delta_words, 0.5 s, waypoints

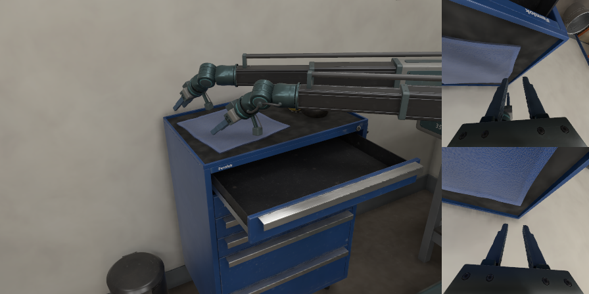R -193 526 1352, -52 66 55, -73 0 -68, 32. L -41 525 1119, -58 65 49, -65 0 -76, 32. Camera 1568, -3 47 88, 100 6 0

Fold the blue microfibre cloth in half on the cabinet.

R down 48 tipaway 1 tipleft 1 L down 48 tipaway 1 tipleft 1
